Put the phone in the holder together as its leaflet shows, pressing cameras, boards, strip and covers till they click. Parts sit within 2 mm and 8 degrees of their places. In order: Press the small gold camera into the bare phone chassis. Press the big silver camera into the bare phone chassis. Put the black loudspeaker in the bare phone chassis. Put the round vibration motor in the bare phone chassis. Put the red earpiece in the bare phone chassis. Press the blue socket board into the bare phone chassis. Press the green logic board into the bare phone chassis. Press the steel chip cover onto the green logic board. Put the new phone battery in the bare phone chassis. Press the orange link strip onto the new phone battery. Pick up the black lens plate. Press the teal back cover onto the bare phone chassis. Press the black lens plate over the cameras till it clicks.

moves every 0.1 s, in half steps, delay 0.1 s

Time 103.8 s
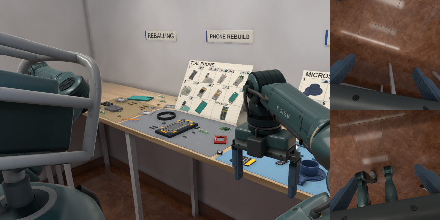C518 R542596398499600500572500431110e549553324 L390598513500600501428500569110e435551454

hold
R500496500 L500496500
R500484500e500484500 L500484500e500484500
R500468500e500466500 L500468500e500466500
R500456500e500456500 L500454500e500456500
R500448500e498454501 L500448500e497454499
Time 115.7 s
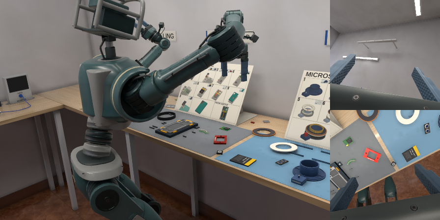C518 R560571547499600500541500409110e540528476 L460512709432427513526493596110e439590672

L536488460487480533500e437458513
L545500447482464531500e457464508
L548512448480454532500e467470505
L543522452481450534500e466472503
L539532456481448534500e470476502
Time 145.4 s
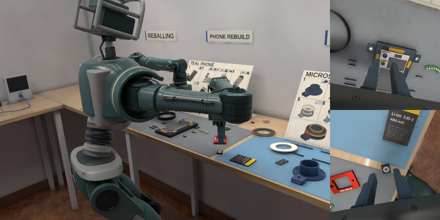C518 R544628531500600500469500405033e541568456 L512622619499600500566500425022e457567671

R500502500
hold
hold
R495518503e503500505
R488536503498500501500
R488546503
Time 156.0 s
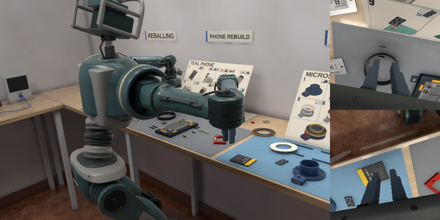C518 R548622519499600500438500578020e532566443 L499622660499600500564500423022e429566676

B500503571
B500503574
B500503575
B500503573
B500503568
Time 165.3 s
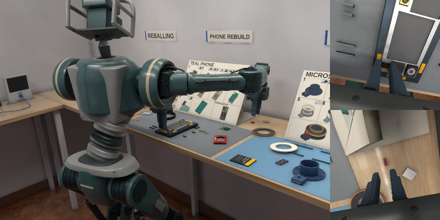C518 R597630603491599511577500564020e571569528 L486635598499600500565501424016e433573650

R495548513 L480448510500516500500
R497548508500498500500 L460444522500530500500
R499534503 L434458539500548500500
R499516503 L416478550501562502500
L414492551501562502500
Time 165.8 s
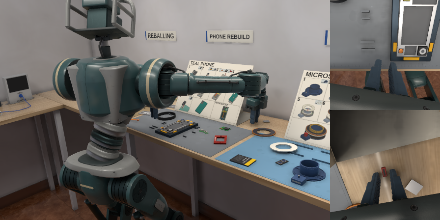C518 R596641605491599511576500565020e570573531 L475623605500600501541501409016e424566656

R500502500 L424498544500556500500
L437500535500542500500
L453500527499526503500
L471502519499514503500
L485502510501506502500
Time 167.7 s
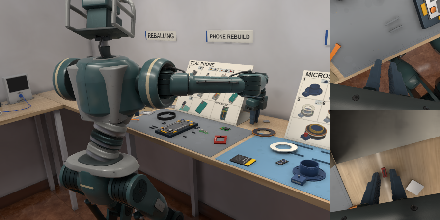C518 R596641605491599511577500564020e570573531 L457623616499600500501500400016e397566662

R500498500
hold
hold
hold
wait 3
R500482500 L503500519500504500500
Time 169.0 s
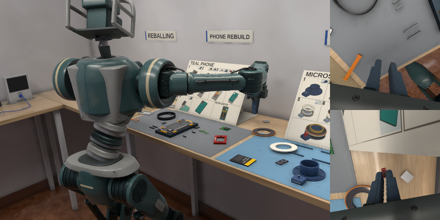C518 R596626601493599510561496579007e571569528 L460623632499600499488499401016e391566662

R458482442502416490500 L521500621502540499500
R423496484500412491500 L521500624502544499500
R411502515497412490500e502494499 L521500625500546500500
R413502527498412492500e503492514 L522500623500546500500
R417500530498412492500 L522500623502544499500
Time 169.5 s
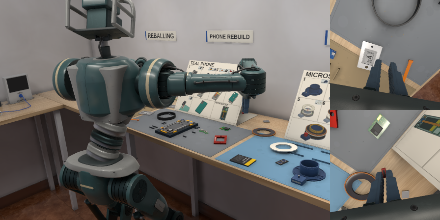C518 R580622593496600505483494598007e570567515 L466623666499600498450498413016e390566662

R420500528496412493500 L521500621501540497500
R420502528497412495500 L521504610501532497500
R420502528496412495500 L517510594502524499500
R420500528496412495500 L515522566503516501500
R418500529496412497500 L510532539502510499500
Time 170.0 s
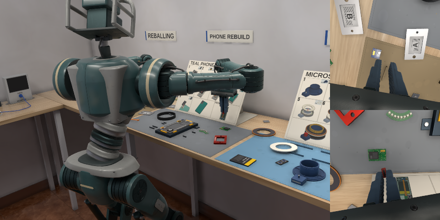C518 R558623601500600500415499553007e571567525 L471624695499600498427498432016e403567661

R414500529495412498500e498494563 L505530520
R410500531495414498500 L503518505
R405498533493414499500 L502510499
R401502535493414499500
R403510534493424499500
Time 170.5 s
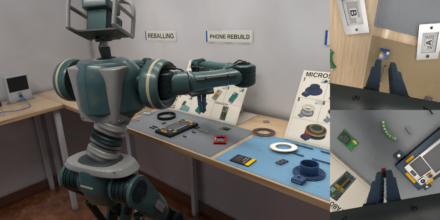C518 R536622608502600497402502480007e569566543 L472629698500600499425499434016e407570660

R414520529494440501500
R444534518496460502500
R476544510498478501500
R493536504500490500500
R498522501
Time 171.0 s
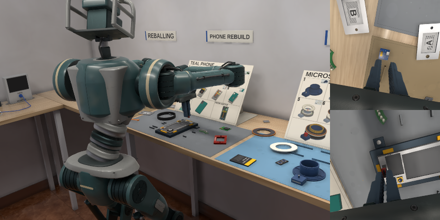C518 R517629615505600494424500436007e563570561 L472629698500600499425499434016e407570660

hold
hold
hold
R500500500
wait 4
R501508502501498502500
R501516502
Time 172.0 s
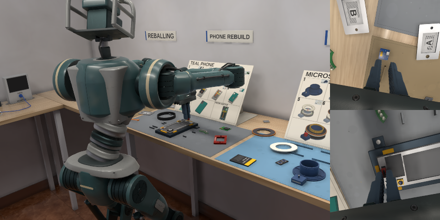C518 R517632615505600494424500435007e563571561 L472629698500600499425499434016e407570660

R500516500498498501500
R500510500
R500506500
R500506500
hold
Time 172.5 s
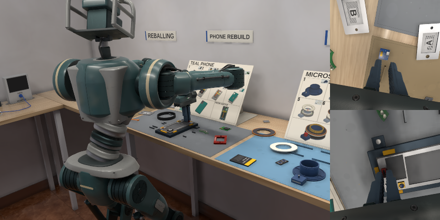C518 R517635615504600493425499433007e563573561 L472629698500600499425499434016e407570660

hold
hold
R500502500500500500510
R500500500500500500506
hold
hold
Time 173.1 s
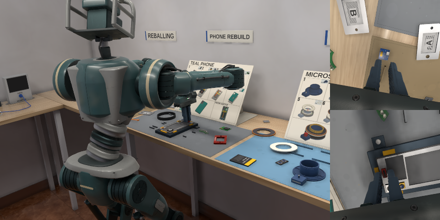C518 R517636615504600493425499433013e563573561 L472629698500600499425499434016e407570660

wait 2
R502482499 L500516496501498502500
R505462497500496500500 L502534490501496502500
R526446489501476502500 L504546489
R548442476500452504518 L503546492500498500500e504512498
R570458466499430507500 L500532496e501510497
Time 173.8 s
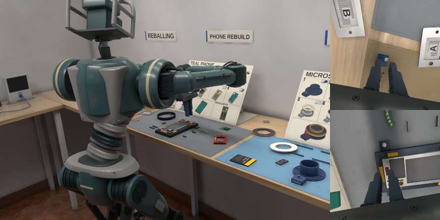C518 R521627613504600494435498424013e564570558 L472637697499600499426499432016e408573660

R582482462499416507500 L500516500e502506499
R583496461500412504500
R582500462500410504500
R583500464500410504500
R584502463500410504500e506492426
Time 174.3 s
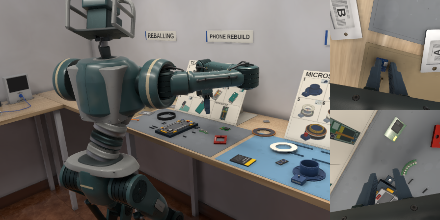C518 R543623603501600498508497400031e570567537 L472640696499600499427499432016e408574660

R583506461502418504500
R578510464501430502500
R560522473500452500500
R538530486500472500500
R517528494500486500500
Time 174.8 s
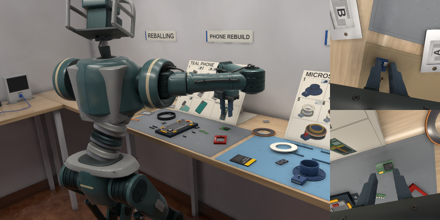C518 R562625594499600500562500422031e570567520 L472640696499600499427499432016e408574660

R504518500
R500510500
hold
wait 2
L500502500
L500500500500502500500
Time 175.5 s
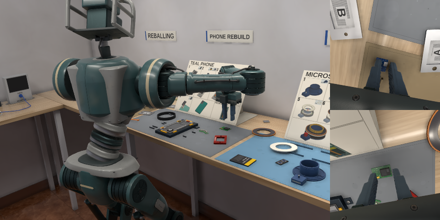C518 R564630593499600500567500426031e570568519 L472640696499600499427499432016e408574660

hold
hold
L500500500500500500484
hold
hold
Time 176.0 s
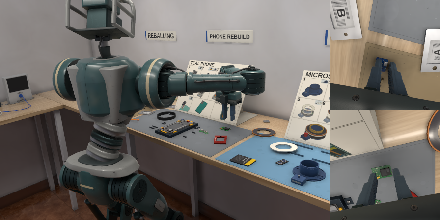C518 R564630593499600500567500426031e570568519 L473640696499600499426499433010e408574660

hold
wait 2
L500480500
L502456495
L506432479
L507426456
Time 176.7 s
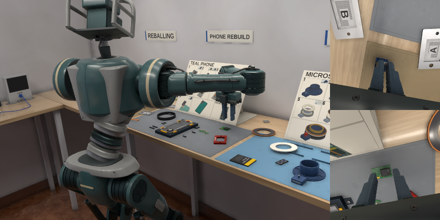C518 R564630594499600500567500426031e570568519 L473637696499600499426499433007e407571660

L514442420
L519468388498502501500
L522488373
L523496370
L524500368
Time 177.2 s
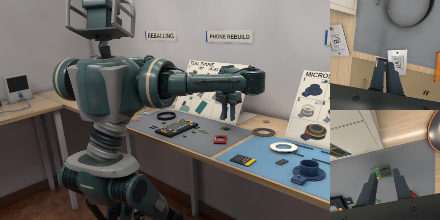C518 R564630593499600500567500426031e570568519 L476623672499600500425499433007e402565661

L523502366
L523502366
L524500368
L524500368
L524500368500500500500
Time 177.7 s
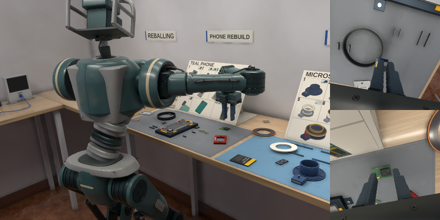C518 R564630593499600500567500426031e570568519 L482623636499600500425499433007e411566660

L522500369
L522502371
L521510383
L518520400
L510534435
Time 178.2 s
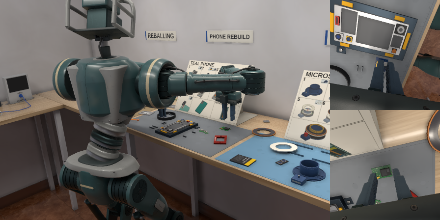C518 R564630593499600500567500426031e570568519 L488623601499600501425500433007e432566651

L505544469
L502536490
L501522497
hold
L501502502
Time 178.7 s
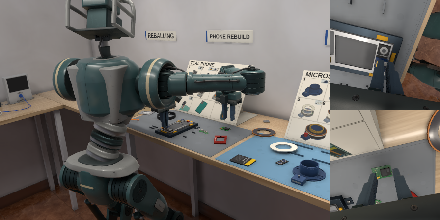C518 R564630594499600500567500426031e570568519 L489632592499600500425499433007e439571647

hold
hold
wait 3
L498508501500502500500
L497514504501504502500
L499512503
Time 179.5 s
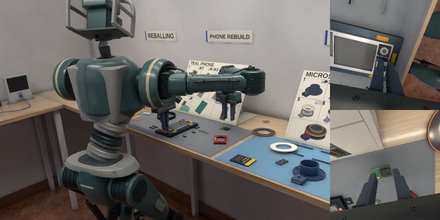C518 R564630593499600500567500426031e570568519 L489633592499600500425499434007e439572647

L500508500
L499508498
L500506500
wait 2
L500508500
L498514501
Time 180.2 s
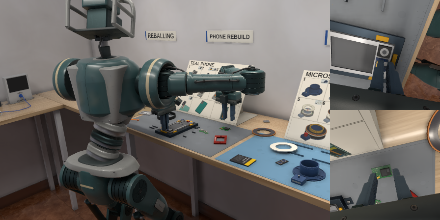C518 R564630593499600500567500426031e570568519 L489635593498600501424499435007e439573647

L497518499
L497522499
L498522501
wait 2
L498512501
L498504501
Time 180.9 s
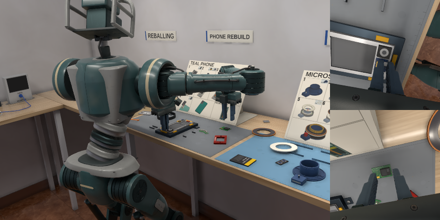C518 R564630593499600500567500426031e570568519 L489636592499600501424500435007e439573647

L498502501
L498502501500500500510
L498502501500500500506
hold
hold
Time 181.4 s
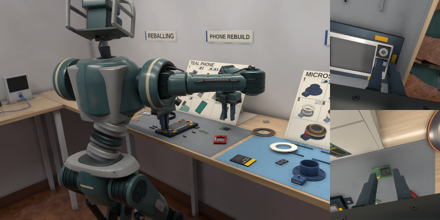C518 R564630593499600500567500426031e570568519 L489635592499600500424499435015e438573647

hold
hold
R494518496 L501484502
R488538493 L497466504
R488548493 L484450512500496500500
R491548495 L464446527500492500507
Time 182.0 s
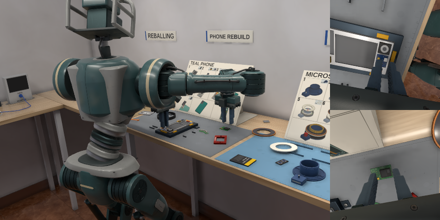C518 R562635592499600500567500426031e570569519 L488631593498600501424499435013e438571647

R495534498 L442458546500490500500
R500518500 L424478562500488500500
R500508500 L415492568500484500500
L418498569500484500500
L424502564501486502500
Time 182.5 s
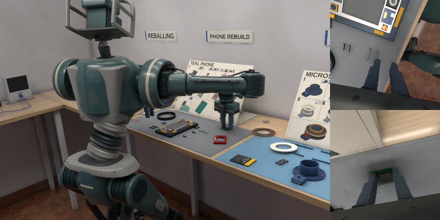C518 R561641592499600500567501426030e570571519 L470623608499600500433500426020e418566658

L432502556501488502500e404494518
L446500544501492502500e420494510
L459500534500494500500e439496503
L475502521
L486502513
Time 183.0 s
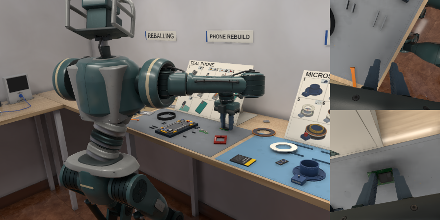C518 R561641592499600500567501426030e570570519 L455623620499600500439500420020e393565662

hold
hold
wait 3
L503500501
hold
L501500502
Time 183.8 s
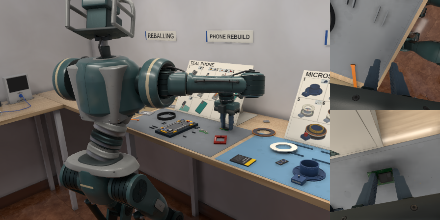C518 R561641592499600500567501426030e570570519 L454623621499600500440500420020e391565662

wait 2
R500502500
R500500500500502500500
R500498500
hold
R500500500500500500469
R500500500
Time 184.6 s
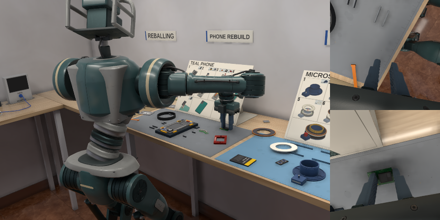C518 R561640592499600500566501425031e570570519 L454623621499600500440500420020e391565662

hold
hold
hold
hold
R500480500 L490500512498494501500
R496456500 L479500526498488501500
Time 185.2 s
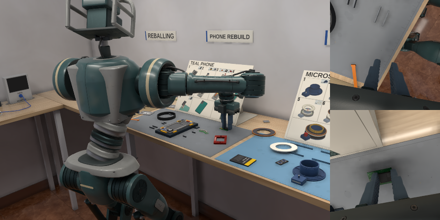C518 R561640592499600500566501425023e570570518 L454623621499600500440500420020e391565662

R479432508 L466500544500480500500
R459424516 L457500552502474499500
R421442530 L458500550500476500500
R391468540e504488576 L468500540501482502500
R377488545 L482500527501488502500
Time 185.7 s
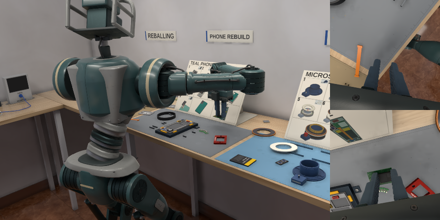C518 R551625596499600500566501425023e571567522 L445623632499600499455499410020e375566660

R375498546500502500500 L489500514500492500500
R384508541
R402520537
R436536525
R470546512
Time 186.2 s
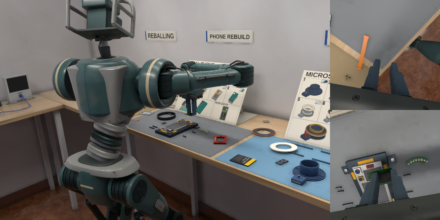C518 R520625607500600499566500425023e568568549 L442623636499600500461499408020e371566658

R490538503 L500500500
R498522501
R500510500
hold
hold
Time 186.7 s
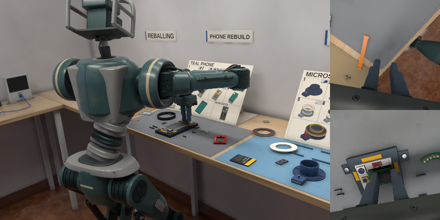C518 R516633608499600500566500424023e566572553 L442623636499600500461499408020e371566658

hold
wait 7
R501506502500498500500
R501514502
R500514500500498500500
R500510500
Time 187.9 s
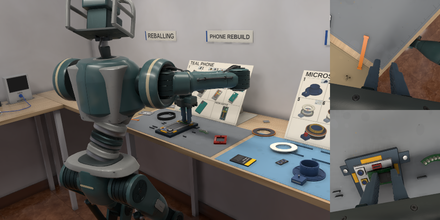C518 R516635608499600500566500425023e566572553 L442623636499600500461499408020e371566658

R500506500
R500506500
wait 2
R500506500
R499510498
R501516497498500501500 L500500500
R501520497
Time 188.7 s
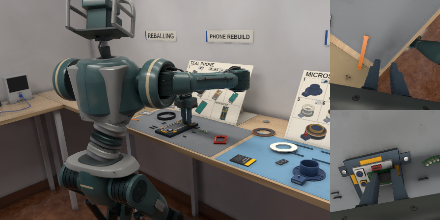C518 R516636609499600500567500425023e566573553 L442623636499600500461499408020e371566658

R500524496
R502526495
hold
R502526495496502502500
hold
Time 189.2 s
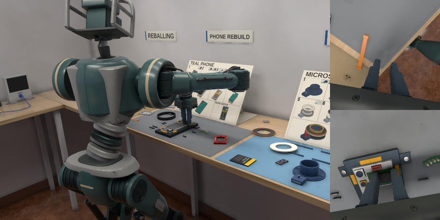C518 R516636608499600500567500425023e566574552 L442623636499600500461499408020e371566658

hold
R501522497493500495500e494496519
R501516497488500488500e489494532
R502512499 L501500502
R502510499
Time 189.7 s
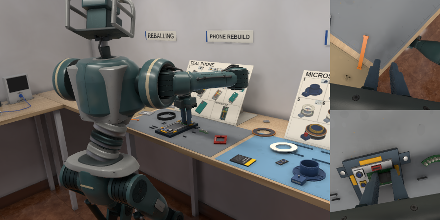C518 R516636608503600496567495426023e566572555 L442623636499600500461499408020e371566658

R500506500
R500500500496500497510
R500500500496500497506
hold
hold
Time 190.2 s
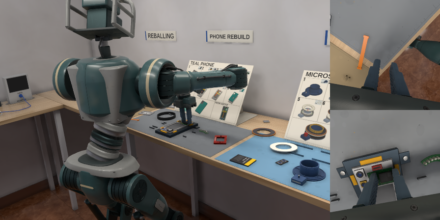C518 R516636609504600495567494426029e565572557 L442623636499600500461499408020e371566658

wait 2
R502482499
R506462499500506500500
R520448495502530499500
R539448488504558498510
R555460484505576497500
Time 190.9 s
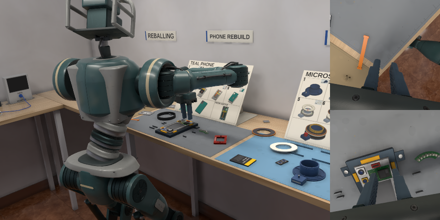C518 R518629608504600494559493420029e566569555 L442623636499600500461499408020e371566658

R565478482505586496500
R566492481503590496500
R563498483504592498500e512492447
R558500483505592497500
R556500483505590496500
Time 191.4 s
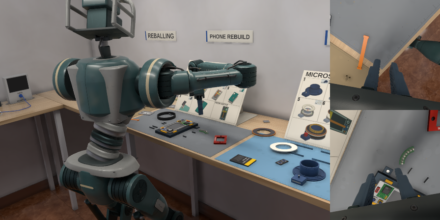C518 R533623604503600495491495400039e570566540 L442623636499600500461499408020e370566658

R553500485503590496500
R551500486504592498500
R551500486505592497500
R551500486503590496500
R547502486503590496500
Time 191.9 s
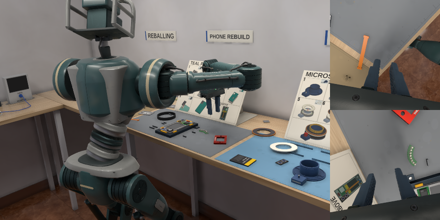C518 R548623600502600496418499443039e571567529 L442623636499600500461499408020e370566658

R547502486504592498500e500494473
R547500486504592498500
R547498488504590498500
R547500488504590498500
R547500486502592499500
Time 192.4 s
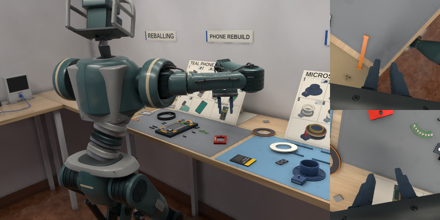C518 R562623596501600497406502534039e571566522 L442623636499600500461499408020e370566658

R547500486502592499500
R547500486501590497500
R547500488501590497500
R548502490502592499500
R549502491502592499500e501494493
